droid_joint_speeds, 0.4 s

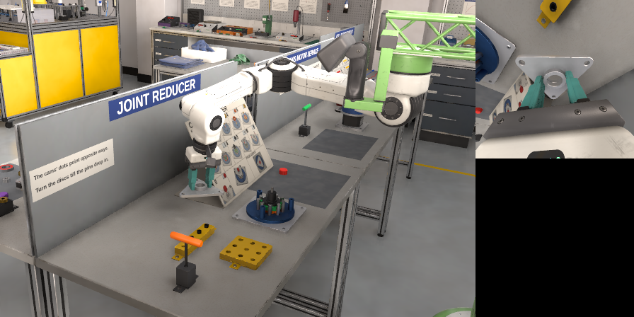R joints 18 96 -104 80 -92 81 -71, 859 182 965, 14 -14 -98, 72 69 0, 43. Torso joints 431. Base. Camera 364 1418 1570, 27 -89 -36, -95 -31 4

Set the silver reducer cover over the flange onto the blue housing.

[0.46, 0.22, 0.11, 0.94, 0.02, -0.01, 0.21, 0.65, 0.000, 0.000, 0.000, 0.000]
